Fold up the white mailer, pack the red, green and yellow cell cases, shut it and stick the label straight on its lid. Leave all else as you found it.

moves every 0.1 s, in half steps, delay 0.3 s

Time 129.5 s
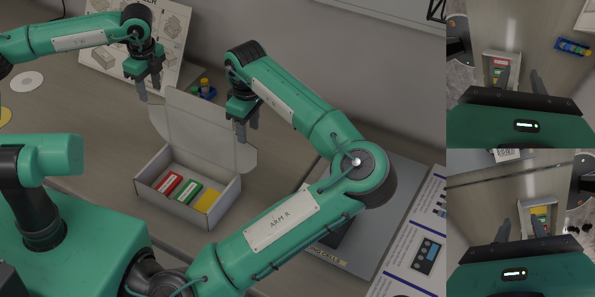C545 R504726493500600500445500416045e551675412 L441726536500600500554500584044e350684526

R499540496 L500538498
Re498500502 L498512498
hold
R498496498502500500466 L498498498500502500466
hold
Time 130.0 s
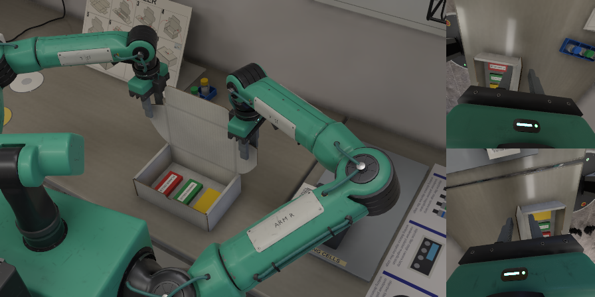C545 R504741492500600500445499416034e554681414 L442742536500600500554500584034e349691528

L500498498
hold
R498498500500502498500 L500498498500496498500
R498498502502516498500 L498498502502484498500
R497498507504528497500 L499498504504470497500e502492498
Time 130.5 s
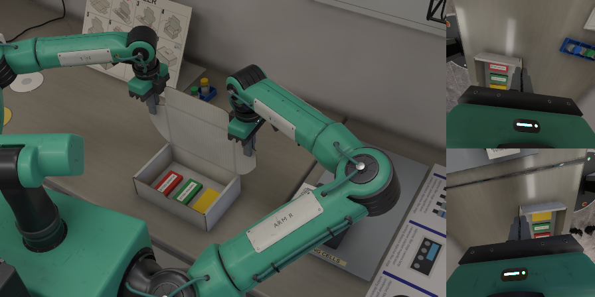C545 R504741492500600500445500416002e554681413 L442742536500600500555500583002e349691528

R496498509504534497500 L499498506503464495500
R496498511505536497500 L501498506503464495500
R496500511506536499500 L503500505503462495500
R494500511506536499500 L503500504503462495500
R494500511506536499500 L503500504503464495500
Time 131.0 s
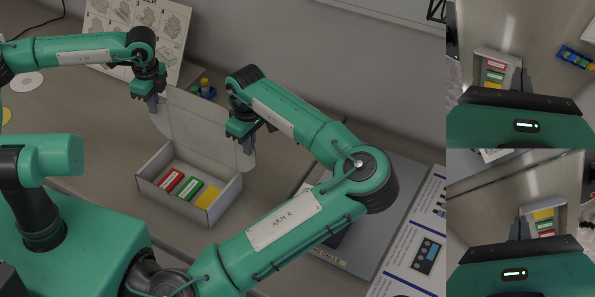C545 R504741494501600502432502427002e553679414 L442742537501600502539498592002e348690528

R493500514506536499500e488486513 L505500505503464495500
R493500516506536499500 L507500505503462495500
R493500516506536499500 L507500505503462493500
R493500516506534499500 L507500505503464493500e505492497
R493502516506534501500 L509502504503464493500
